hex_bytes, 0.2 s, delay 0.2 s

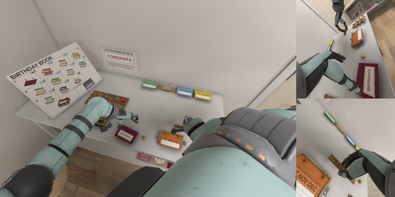R 196 612 321, 0 100 2, 26 -2 96, 14, tips 13 27 105, 18 54 105, 4 54 106. L -97 596 333, 0 100 0, -94 0 -35, 81, tips 13 10 103, 18 -89 104, 3 -90 105. Base. Head -40 49. Camera 1499, 1 76 65, 100 -1 0

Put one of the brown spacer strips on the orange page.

88476F881800800800FFF800800800800800800800800800800800800800800800000800800800800800800800800800800800800800800
